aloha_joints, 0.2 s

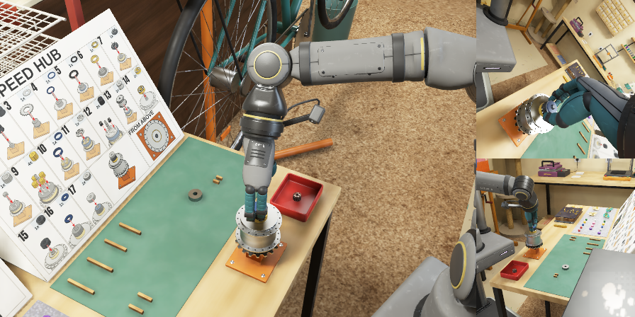R joints -124 -38 -94 100 -1 78 -92, 375 139 124, 0 0 -100, -51 86 -1, 19, tips 13 23 104, 20 54 105, 6 54 105. Torso joints 440. Camera 14 538 722, 53 -51 -68, -69 -72 1
[-2.169, -0.659, -1.649, 1.749, -0.017, 1.354, -1.600, 0.24, 0.013, 0.023, 0.104, 0.020, 0.054, 0.105, 0.006, 0.054, 0.105, 0.440]

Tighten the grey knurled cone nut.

[-1.657, -0.444, -1.328, 2.031, 0.193, 0.957, -1.255, 0.05, 0.015, 0.040, 0.099, 0.019, 0.047, 0.103, 0.005, 0.046, 0.102, 0.440]
